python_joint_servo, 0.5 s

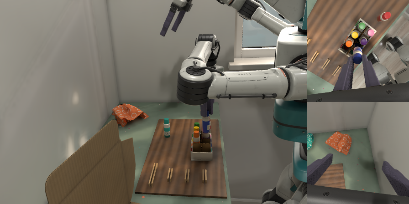R joints 119 26 -83 60 -94 95 -146, 641 -210 441, 50 0 -87, 0 -100 0, 128. L joints 94 36 -80 118 -81 99 -124, 363 113 190, -1 0 -100, -47 -88 0, 21. Torso joints 352. Base. Camera 95 1050 631, 43 -82 -37, -90 -44 -7
right.servo_j([2.070, 0.460, -1.452, 1.056, -1.639, 1.656, -2.550])
right.gripper.move(0.128)
left.servo_j([1.637, 0.620, -1.396, 2.065, -1.415, 1.732, -2.169])
left.gripper.move(0.021)
torso.move(0.352)
base.move(0.000, 0.000, 0.000)

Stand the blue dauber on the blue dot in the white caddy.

right.servo_j([2.070, 0.461, -1.452, 1.057, -1.639, 1.656, -2.549])
left.servo_j([1.483, 0.636, -1.506, 2.095, -1.620, 1.616, -2.176])
left.gripper.move(0.018)
